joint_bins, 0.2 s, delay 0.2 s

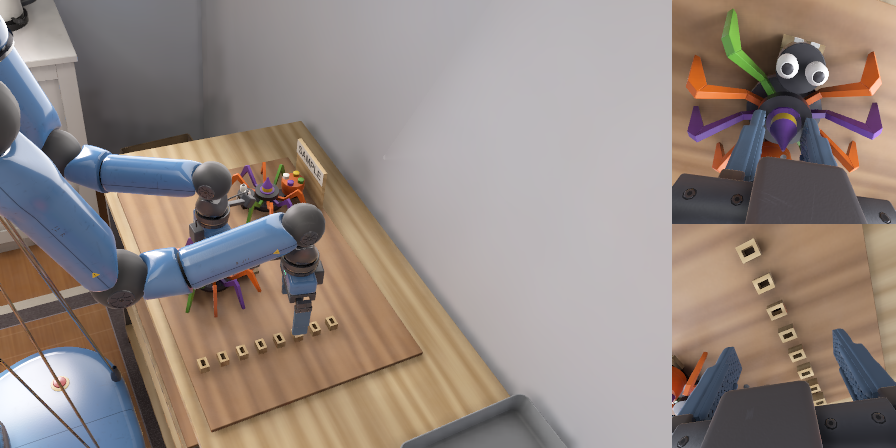R joints 9 17 91 0 -108 4, 532 -284 113, 0 0 -100, -22 -97 0, 94. L joints -38 17 83 0 -99 -139, 444 -65 63, 0 0 -100, -7 100 0, 38. Torso joints 700. Camera 117 -1018 1119, 40 62 -67, 88 -45 12

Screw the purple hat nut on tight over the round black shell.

128 128 128 128 128 128 254 128 128 128 128 128 218 102 128
